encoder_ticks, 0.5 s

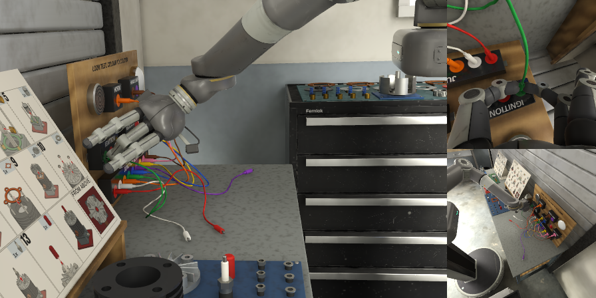R joints -64 87 -63 109 -4 -74 33, 724 213 143, 69 38 -61, -20 92 35, 3, tips 0 -15 157, 30 112 168, 0 12 159, -30 113 166. Torso joints 904. Base. Camera 274 1131 411, 22 -94 -24, -97 -22 -3
1322,3036,1335,3292,2007,1204,2422,3,0,-15,157,30,112,168,0,12,159,-30,113,166,904,0,0,2048

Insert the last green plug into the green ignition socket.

1365,3037,1252,3212,1797,1116,2632,0,0,7,142,30,108,171,0,-21,134,-30,98,175,903,0,0,2048
